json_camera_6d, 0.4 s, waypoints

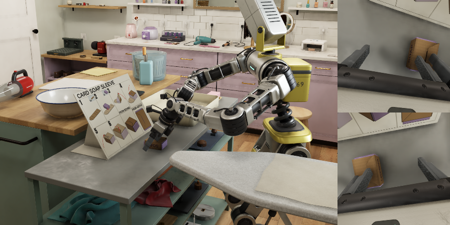R -26 80 1814, -46 75 46, 37 -31 88, 110. L -72 128 1674, -48 76 44, 37 -27 89, 110. Base. Camera 702, 0 -95 -32
{"right": {"position": [-0.026, 0.080, 1.814], "rotation": [-0.806, -0.577, 0.132, 0.368, -0.314, 0.875], "gripper": 0.110}, "left": {"position": [-0.072, 0.128, 1.674], "rotation": [-0.796, -0.586, 0.151, 0.371, -0.275, 0.887], "gripper": 0.110}, "base": [0.000, 0.000, 0.000]}

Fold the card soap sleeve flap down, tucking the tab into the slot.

{"right": {"position": [-0.026, 0.082, 1.813], "rotation": [-0.808, -0.575, 0.130, 0.367, -0.317, 0.875], "gripper": 0.110}, "left": {"position": [-0.072, 0.129, 1.673], "rotation": [-0.803, -0.577, 0.149, 0.359, -0.269, 0.894], "gripper": 0.110}, "base": [0.000, 0.000, 0.001]}
